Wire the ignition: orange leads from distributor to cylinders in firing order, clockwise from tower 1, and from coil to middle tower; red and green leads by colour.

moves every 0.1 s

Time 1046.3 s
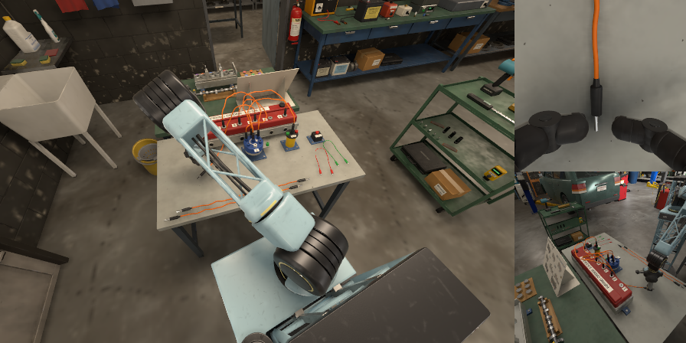C555 R413728421506599490583490445020t500477658i530625657m500521660r470625657e439576353

R503517504500498500500
R505523505499497500500
R504522504
R503520502500499500500
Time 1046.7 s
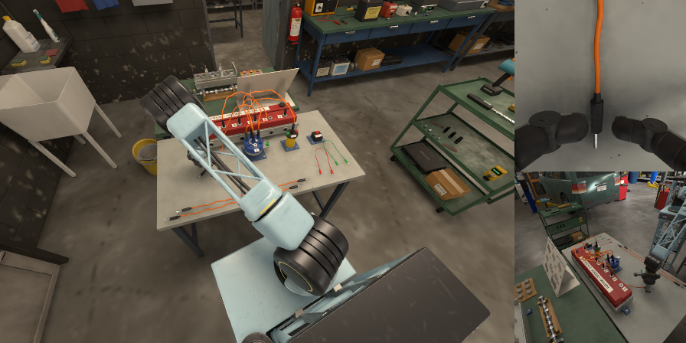C555 R414736422506599489584489447020t500477658i530625657m500521660r470625657e439582356

R501520500
R500517500
R501514500
R500509500
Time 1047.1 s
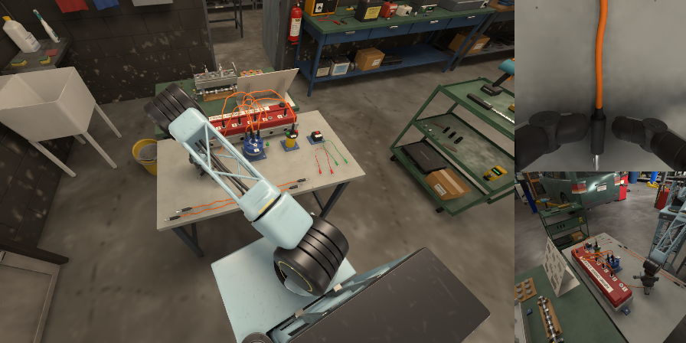C555 R414743423506599489585489448020t500477658i530625657m500521660r470625657e438588358

R500506500
hold
hold
Rt500499501
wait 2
Rt500503501m500497500
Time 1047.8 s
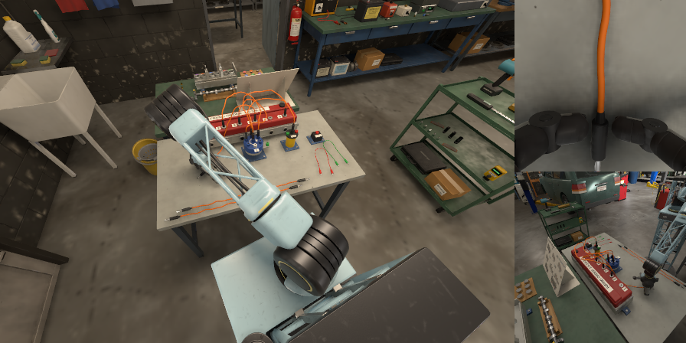C555 R414744423506599490585490448020t500477657i530625657m500521660r470625657e437588358

Rt500504501m500495500
Rt500504501
Rt500504500m500495500
Rm500500501
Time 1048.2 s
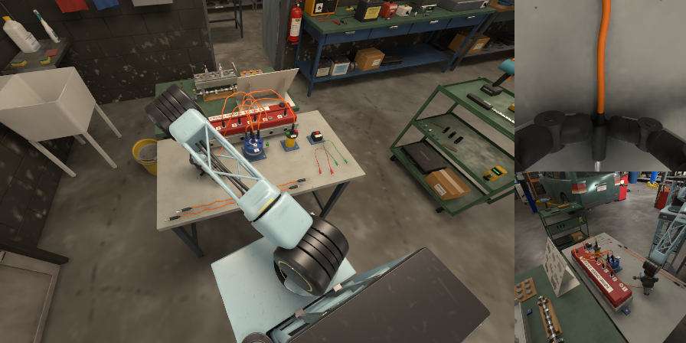C555 R414744423506599490585490448012t500481658i530625657m500516660r470625657e437588358

Rt500501499i500499501m500494497r500499501
Rt500508495i500496503m500482489r500494505
Rt500515491i500492506m500472481r500493506
R501494500t500517489i500493506m500472480r500492506
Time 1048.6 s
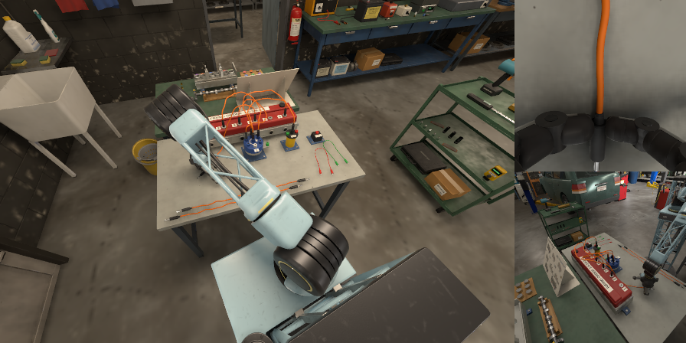C555 R414744423506599490585490448007t500482657i530620661m500513659r470620661e437589358

R501482500t500518489i500492506m500472481r500492506
R505465502500496500500i500492506m500472481r500492506
R511451505500489500500t500518490i500492506r500492505
R522443511500482500500i500492505r500492505
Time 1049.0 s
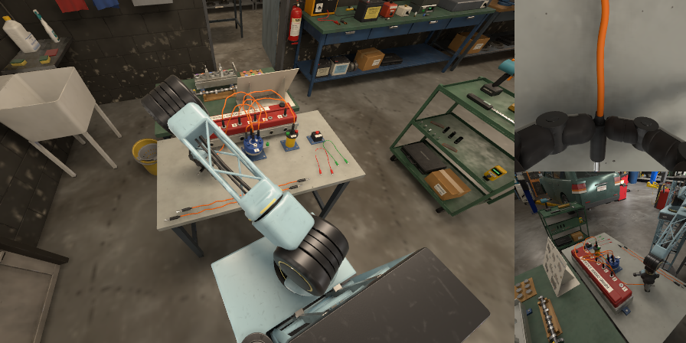C555 R416733423506599490588490453007t500483656i530611668m500513659r470610668e440579356

R532441515500478500500i500492505r500492505
R541442519500477500500i500495503r500492505
R545445520502477499500i500495503m500471480r500492504
R548448521507477499500
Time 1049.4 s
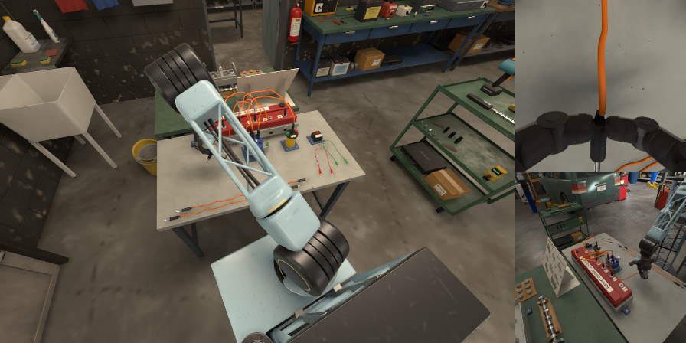C555 R431710430509599494598491482007t500483657i530604673m500513659r470600674e452561355

R549450520514478499500r500496502
R551452520520480500500i500498501r500496502
R553455520524482502500
R549461519525484503500
